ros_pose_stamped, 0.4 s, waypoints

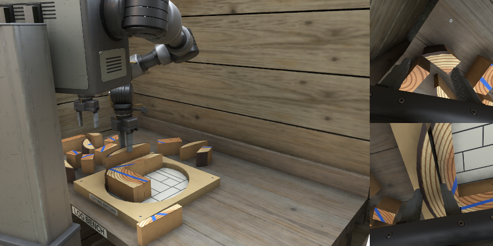R 343 -18 120, 0 0 -100, -41 -91 0, 34. L 586 326 109, 0 0 -100, 0 -100 0, 76. Base. Camera -651 -613 556, 90 32 -29, 33 -94 -1
right_pose: {position: {x: 0.3426, y: -0.0175, z: 0.1205}, orientation: {x: -0.978, y: 0.207, z: -0.001, w: 0.001}}
right_gripper: {position: 0.0336}
left_pose: {position: {x: 0.5858, y: 0.3262, z: 0.1090}, orientation: {x: -1.000, y: -0.002, z: 0.001, w: 0.000}}
left_gripper: {position: 0.0757}
base: {forward: 0.0000, left: 0.0000, turn_left: 0.000}

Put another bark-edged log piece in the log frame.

right_pose: {position: {x: 0.3393, y: -0.0242, z: 0.0952}, orientation: {x: -0.978, y: 0.207, z: -0.001, w: 0.001}}
right_gripper: {position: 0.0239}
left_pose: {position: {x: 0.5857, y: 0.3261, z: 0.1092}, orientation: {x: -1.000, y: -0.002, z: 0.001, w: 0.000}}
